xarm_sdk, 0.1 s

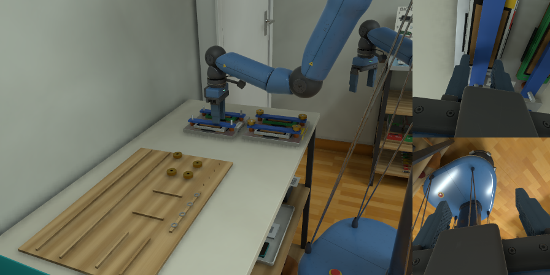R 243 -262 81, 0 0 -100, -26 -97 0, 94. L 520 297 60, 0 0 -100, 34 -94 0, 33. Base. Camera -324 1152 567, 66 -61 -44, -70 -71 -6
right.set_servo_cartesian([243.2, -261.5, 81.0, -180.0, 0.1, -14.9])
right.set_gripper_position(850)
left.set_servo_cartesian([520.3, 297.1, 60.0, 179.9, -0.2, 19.7])
left.set_gripper_position(297)
base.move(0.0, 0.0, 0.0)

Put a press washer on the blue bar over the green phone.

right.set_servo_cartesian([243.2, -261.6, 81.0, -180.0, 0.1, -14.9])
left.set_servo_cartesian([511.3, 310.6, 70.7, 179.9, -0.2, 16.2])
left.set_gripper_position(261)
base.move(0.0, 0.1, 0.0)
